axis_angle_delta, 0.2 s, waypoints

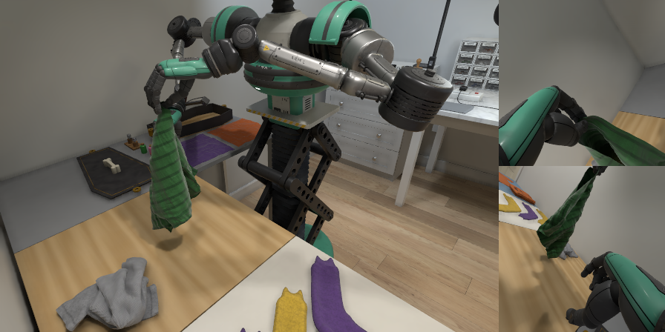R 369 -190 919, 36 26 -89, 73 52 45, 40, tips 15 9 124, 15 84 125, 6 44 74, -10 40 66, -21 39 59. L 488 49 1141, 40 -31 -86, -68 53 -51, 0, tips 15 -47 121, 18 -59 125, 5 -57 125, -12 -52 122, -28 -54 109. Base. Camera 772 616 1330, -59 -63 -50, -71 70 -5

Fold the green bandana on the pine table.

right position: -0.2 -0.2 0.2; rotation: 0.30 -0.59 0.75 3.4; gripper: 3.9; thumb: 0.0 0.0 0.0; index: 0.0 0.0 0.0; middle: 0.0 0.0 0.0; ring: 0.0 0.0 0.0; little: 0.0 0.0 -0.1
left position: 0.1 0.0 3.3; rotation: -0.71 -0.71 0.00 2.8; thumb: 0.6 -2.9 -1.8; index: 0.2 2.3 -1.0; middle: 0.1 1.1 -0.5; ring: 0.0 0.0 0.0; little: 0.0 0.0 0.0
base: 0.0 0.0 0.0
